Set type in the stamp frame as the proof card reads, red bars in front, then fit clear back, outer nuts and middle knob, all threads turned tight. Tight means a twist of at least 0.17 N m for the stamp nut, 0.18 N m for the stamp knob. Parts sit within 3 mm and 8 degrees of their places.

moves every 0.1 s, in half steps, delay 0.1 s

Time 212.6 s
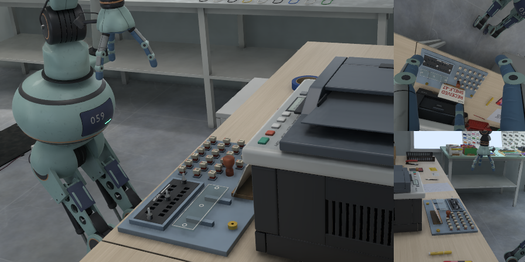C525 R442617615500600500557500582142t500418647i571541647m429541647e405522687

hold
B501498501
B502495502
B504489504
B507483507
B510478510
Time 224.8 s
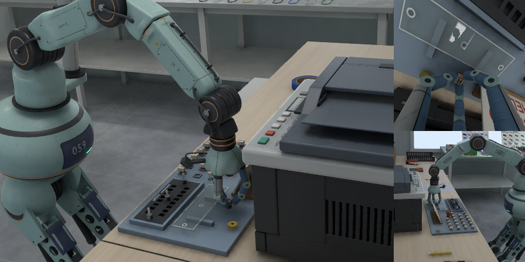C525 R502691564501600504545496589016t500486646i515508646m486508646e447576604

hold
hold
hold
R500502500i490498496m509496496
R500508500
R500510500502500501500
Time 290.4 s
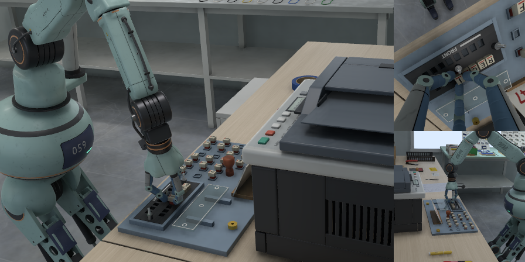C525 R467690572507598516599492507019t500482647i513508646m484509647e431558601

Ri502501500
hold
Ri502501500
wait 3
Ri501500501
hold
hold
R500486500t500499500i501501500m499501500
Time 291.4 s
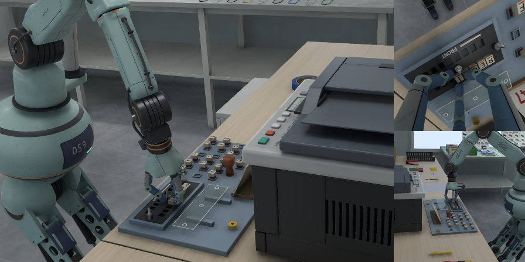C525 R467690572507598516599492507025t500479647i518510647m483510647e431558601

R504470505
R517464523498494499500
R534468542496486500500
R547484556493476501500
R551500565491470500500
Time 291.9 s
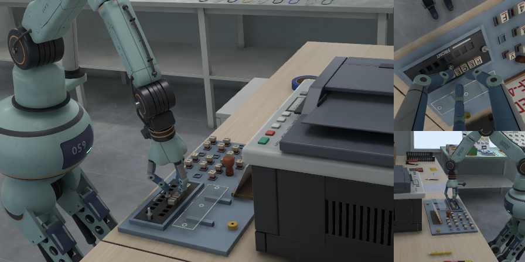C525 R471684577506599515599492512027t500479647i518511647m482511647e431552606

R552506566489466499500
R552508563488466500500
R550510562488466500500
R550512562490468501500
R545512555492474502500
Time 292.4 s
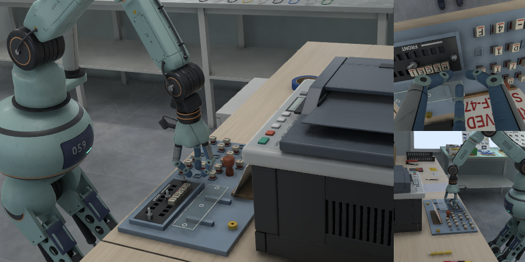C525 R485685594503600506590495543027t500478647i518511647m482511647e440552618

R536512546493480501500
R521512528
R509512512500496500500
hold
R500502500500500500500
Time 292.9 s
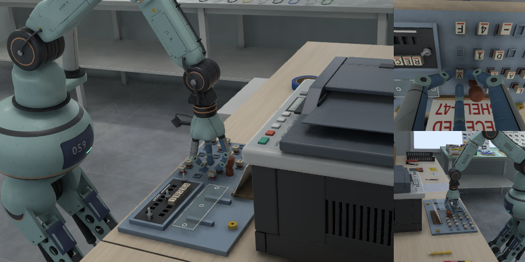C525 R493688604501600501583498556027t500478647i518511647m482511647e446555624

hold
hold
hold
R500512500
R500522500
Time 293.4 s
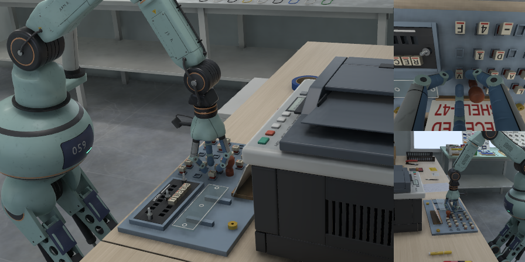C525 R493689604501600501583498556027t500479647i518511647m482511647e446555624

R500522500
R500516500
hold
hold
hold
Rt500506500i495497500m505497500
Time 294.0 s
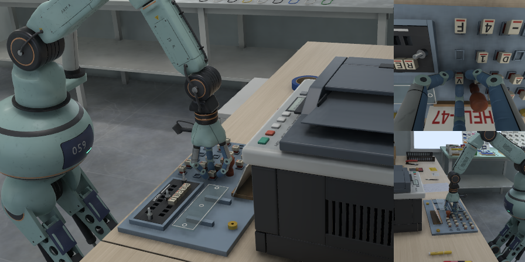C525 R493693604501600501583498556027t500479647i518511647m482511647e448558623

hold
Rt500506500i495497500m505497500
R500502500m505497500
Rt500503499i497498499m503498499
Rt500506497i493495496m507496496
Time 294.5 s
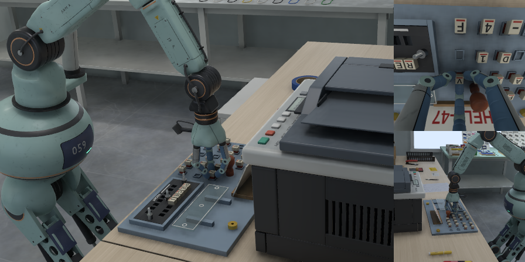C525 R493693604501600501583498556017t500484648i515509648m486508648e448558623

Rt500508496i490494494m509495494
Rt500505497i493496496m506496496
hold
Ri494496497
hold
